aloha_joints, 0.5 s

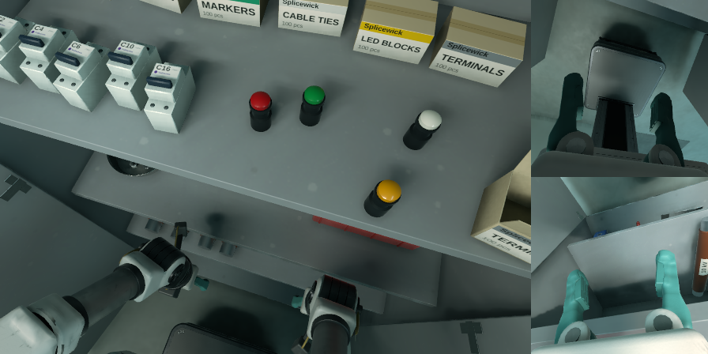R joints -1 4 -4 133 0 43 -3, 353 -192 743, 0 0 -100, 0 100 0, 72. L joints -23 3 -6 136 1 41 17, 327 94 735, 0 0 -100, 0 -100 0, 72. Torso joints 427. Camera 279 -105 1504, 39 12 -91, 30 -95 0
[-0.403, 0.060, -0.098, 2.377, 0.009, 0.707, 0.298, 1.00, -0.018, 0.077, -0.067, 2.319, 0.009, 0.745, -0.057, 1.00, 0.427]

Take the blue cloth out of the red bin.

[-0.403, 0.060, -0.098, 2.377, 0.009, 0.706, 0.298, 1.00, 0.012, -0.026, -0.087, 2.275, -0.013, 0.653, -0.390, 0.49, 0.427]
